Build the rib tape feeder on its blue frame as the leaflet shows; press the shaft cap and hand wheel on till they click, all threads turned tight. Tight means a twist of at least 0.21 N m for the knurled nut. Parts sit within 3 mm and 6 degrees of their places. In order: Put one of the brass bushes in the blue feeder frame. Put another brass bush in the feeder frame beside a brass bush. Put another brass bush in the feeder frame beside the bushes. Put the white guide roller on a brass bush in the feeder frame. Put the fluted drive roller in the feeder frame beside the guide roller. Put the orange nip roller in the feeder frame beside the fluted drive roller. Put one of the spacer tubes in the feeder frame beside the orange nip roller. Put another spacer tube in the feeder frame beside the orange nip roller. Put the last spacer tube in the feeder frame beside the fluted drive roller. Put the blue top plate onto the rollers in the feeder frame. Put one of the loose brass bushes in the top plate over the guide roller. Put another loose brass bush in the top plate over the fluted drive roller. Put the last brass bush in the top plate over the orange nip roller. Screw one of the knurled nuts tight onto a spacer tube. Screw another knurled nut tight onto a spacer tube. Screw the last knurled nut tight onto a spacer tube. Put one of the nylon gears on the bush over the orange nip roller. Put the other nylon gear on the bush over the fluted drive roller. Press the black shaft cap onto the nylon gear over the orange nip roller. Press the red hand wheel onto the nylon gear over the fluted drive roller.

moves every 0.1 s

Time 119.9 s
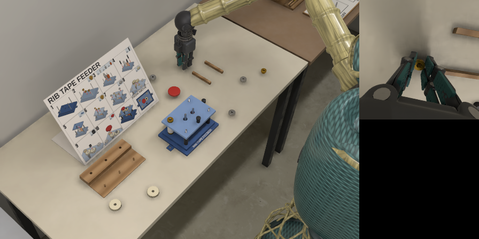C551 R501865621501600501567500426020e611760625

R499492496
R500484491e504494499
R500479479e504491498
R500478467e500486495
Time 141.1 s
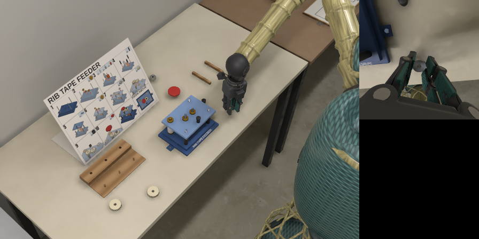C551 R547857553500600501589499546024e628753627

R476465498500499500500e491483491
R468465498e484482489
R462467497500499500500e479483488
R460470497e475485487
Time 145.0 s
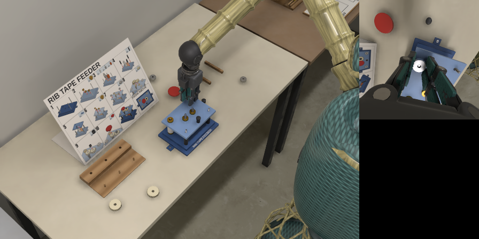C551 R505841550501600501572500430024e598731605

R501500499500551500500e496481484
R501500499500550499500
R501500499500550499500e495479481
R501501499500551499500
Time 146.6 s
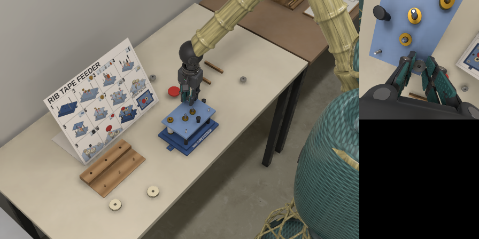C551 R506841550500600500415500553024e587696558

hold
hold
R500500500500500500500
hold
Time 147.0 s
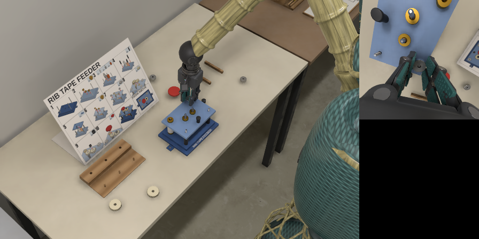C551 R506841550500600500418500557024e587696557

hold
hold
R500500499500496500511
R500501498500491500500
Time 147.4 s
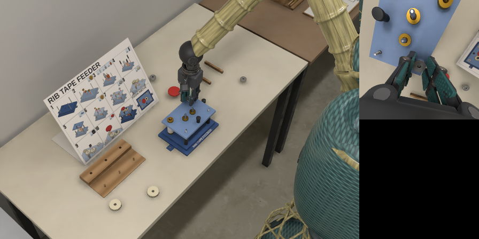C551 R506841550500600500415500553032e587696557

R500501498500484500500
R500500499500476500500e504508519
R500499500500464500500e507513531
R500500500500452500500
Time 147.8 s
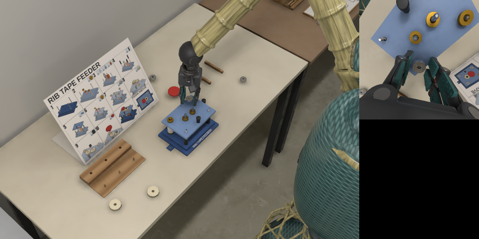C551 R506841550501600500401501511036e589700566

R500501500500448500500e509522540
R500500500500447500500
R500500500500446500500e509525538
R500500500500446500500e508526536
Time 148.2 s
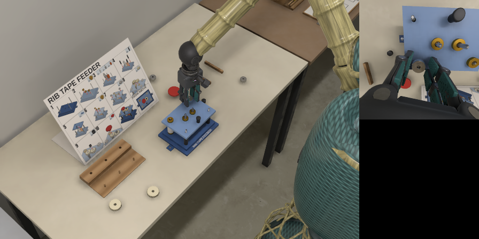C551 R506841549501600500424501435036e593709583

R500500500500447500500e507526533
R500500500500447500500
R500500500500446500500e505525526
R500500499500446500500e505526525
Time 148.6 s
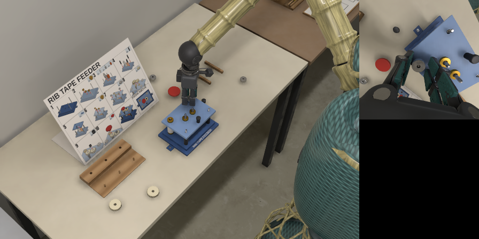C551 R506841550501600500495500400036e596720596

R500500500500447500500
R500500500500447500500e503522519
R500500499500447500500e503523519
R500501500500446500500
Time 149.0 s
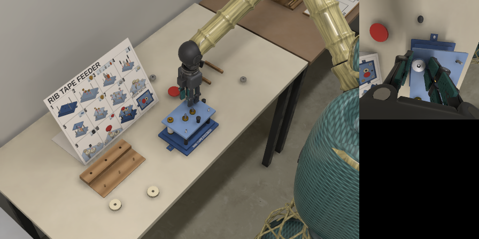C551 R506841550501600501569500428036e597730605

R500501500500447500500e503520514
R500500499500446500500
R500500500500446501500e503519513
R500500500500447501500e503519513
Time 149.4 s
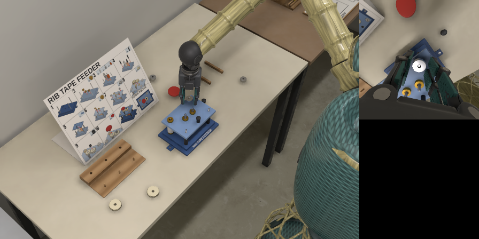C551 R506841550501600501600499501036e598739610

R501500500500448500500
R500500499500449500500e501516509
R500500499500449500500
R500501500500449500500e501516508
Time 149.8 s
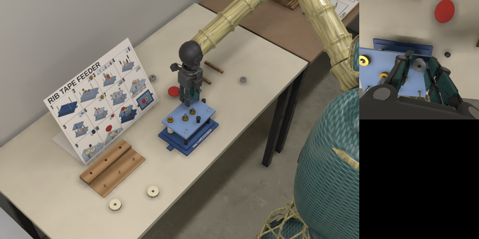C551 R506841550501600501570499571036e599746614

R500500500500449500500
R500500499500450500500e501515507
R500499499500464500500
R500500500500485500500
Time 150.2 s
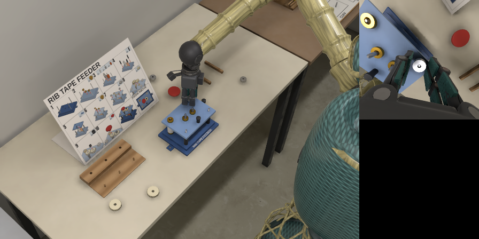C551 R506841550501600500516499599036e599751617

hold
hold
R500500499500500500479
hold
hold
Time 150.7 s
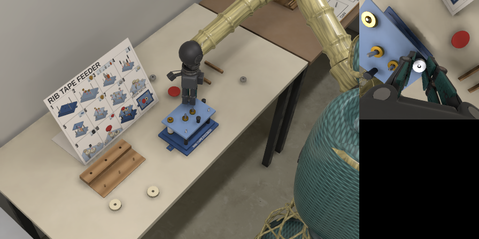C551 R506841550501600500516499599025e599751617

hold
R500500500500507500500
R500500500500526500500e500494497
R500500500500544500500
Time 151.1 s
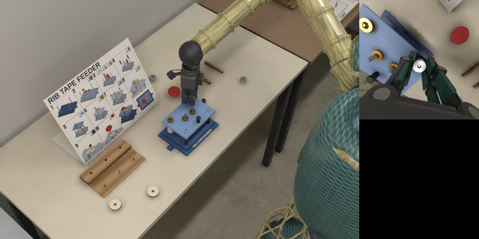C551 R506841550501600500533499594025e599750616

R500500500500550500500e499487494
R500500500500552500500
R500500500500553500500e499485492
R500500500500552500500e499486492
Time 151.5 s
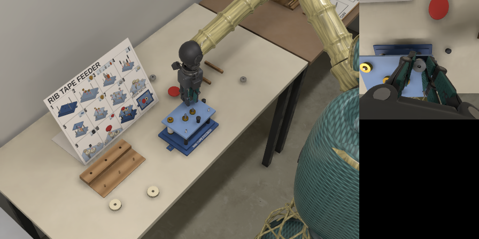C551 R506841550501600501590499544025e599744613

R500500500500552500500e498485491
R500500500500552500500e498484490
R500500500500552500500
R501500500500551499500e498483488
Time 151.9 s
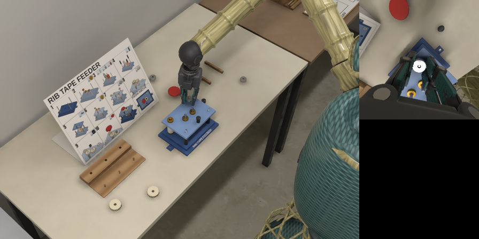C551 R505842550500600501594500467025e598737609

R501500499500552499500
R501500499500552499500e497481486
R501500499500552499500e496482486
R501500499500552499500
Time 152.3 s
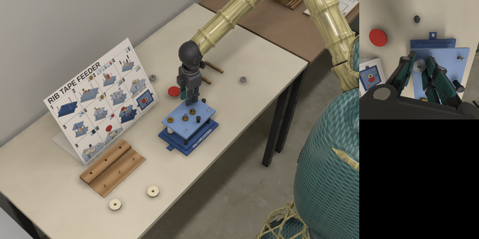C551 R505842550501600501543500410025e597728603

R501500499500551499500e496479482
R501500499500552500500
R501500499500552500500e495478478
R501500498500552499500
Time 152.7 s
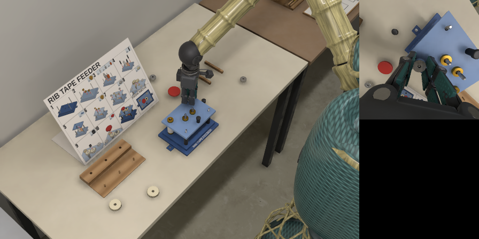C551 R505842550501600501476501403025e595719594

R501500498499551500500e495477474
R501500498500552500500e494477472
R501500498500552500500
R500500498500551500500
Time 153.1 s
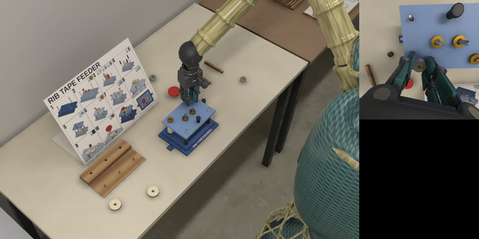C551 R506842550501600500410501457025e593708581

R500500498500552500500e491479463
R500500498500552500500
R500500498500552500500e489481460
R500500498500545500500
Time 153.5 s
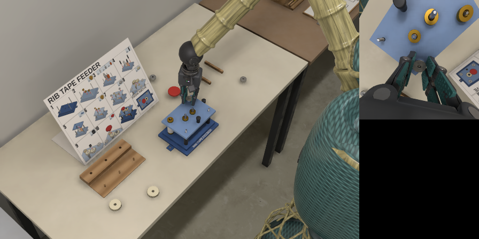C551 R506842550500600500406500534025e589700565

R500500498500525500500
R500500498500508500500
hold
hold
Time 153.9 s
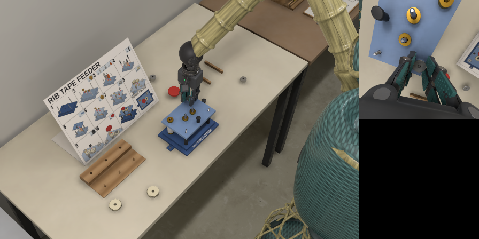C551 R506842550500600500416500555025e587697559

R500500498500496500511
R500500498500492500500
R500500498500484500500
R500500498500475500500e505509522
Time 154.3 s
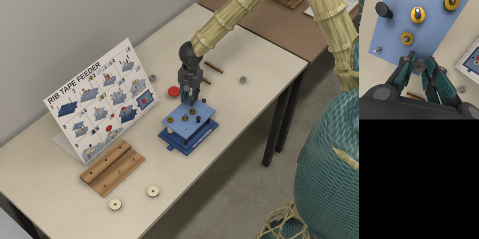C551 R506842550500600500410500544025e588698561

R500500498500462500500
R500500498500451500500e509520539
R500500498499446500500
R500500500499446500500e510526541
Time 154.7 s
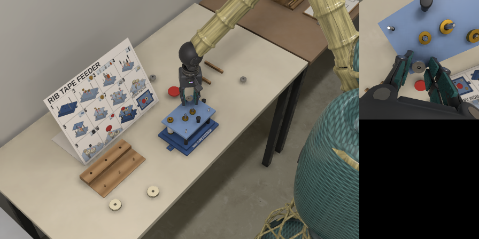C551 R506842549501600500402501479036e591705577

R499500500500446500500e508526537
R500500500500446500500
R500500500500446500500e506526531
R500500500500447500500
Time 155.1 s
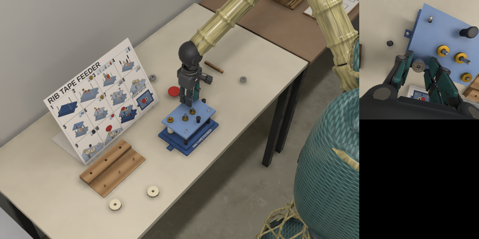C551 R506841550501600500441501419036e595717592

R500500500500447500500e505525525
R500500499500446500500
R500500499500446500500e504524521
R500500500500446500500
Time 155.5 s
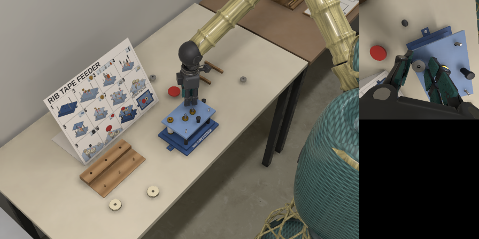C551 R506841550501600501528500404036e597727602

R500500500500447500500e503522517
R500500499500447500500
R500500500500447500500e502521514
R500500500500447500500
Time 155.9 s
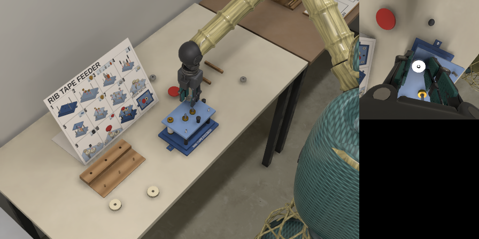C551 R506842550501600501584499446036e598736608

R500500500500448500500e502519512
R500500499500449500500
R500501499500448500500e502517510
R500500500500449500500
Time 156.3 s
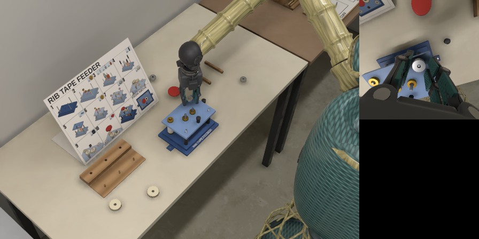C551 R506841550501600501598499522036e598743613

R500500500500449500500e502516509
R500499500500449500500
R500501499500449500500e502515508
R500500499500449500500
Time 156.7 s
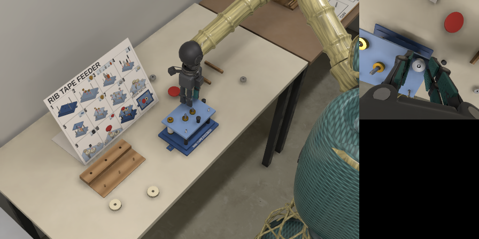C551 R506841550501600501545499589036e599750616

R500500500500463500500
R500500500500483500500
R500500499
hold
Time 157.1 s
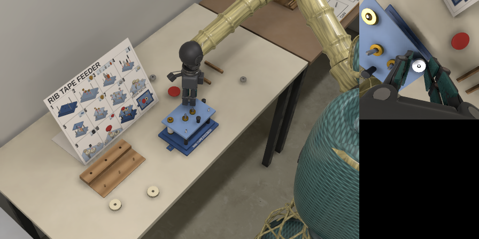C551 R506842550501600501512499599036e599752617

R500499499500501500478
hold
hold
R500500500
